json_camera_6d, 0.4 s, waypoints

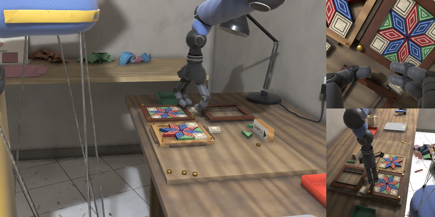R 111 -5 1467, -4 95 30, -65 -25 72, 38, tips 0 -31 159, 15 29 160, -15 29 160. Camera 497, 3 -95 -30
{"arm": {"position": [0.111, -0.005, 1.467], "rotation": [-0.757, 0.165, -0.632, -0.652, -0.252, 0.715], "gripper": 0.038, "thumb": [0.000, -0.031, 0.159], "index": [0.015, 0.029, 0.160], "middle": [-0.015, 0.029, 0.160]}}

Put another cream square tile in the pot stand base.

{"arm": {"position": [0.115, -0.022, 1.539], "rotation": [-0.991, 0.009, -0.133, -0.129, -0.301, 0.945], "gripper": 0.038, "thumb": [0.000, -0.031, 0.159], "index": [0.015, 0.029, 0.160], "middle": [-0.015, 0.030, 0.160]}}
